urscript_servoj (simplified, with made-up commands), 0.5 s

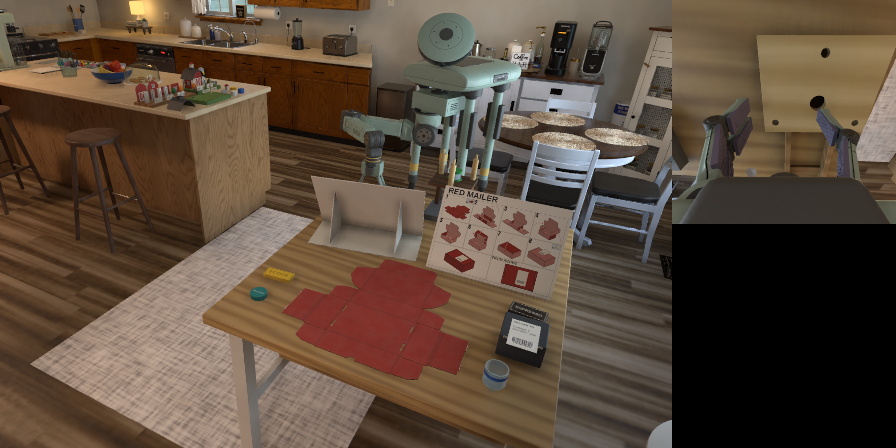R joints 58 94 -83 126 -82 93 -136, 610 38 81, 0 1 -100, 42 -91 -1, 84. Torso joints 613. Base. Camera 1957 1320 927, -59 -66 -48, -75 66 2
servoj([1.0057, 1.6383, -1.4465, 2.1953, -1.4376, 1.6283, -2.3822])
rq_move(77)
set_torso([0.613])
set_base([0.000, 0.000, 0.0000])

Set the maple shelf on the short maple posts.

servoj([1.0110, 1.6163, -1.4946, 2.2009, -1.4892, 1.6040, -2.3901])
set_base([0.000, 0.000, -0.0001])
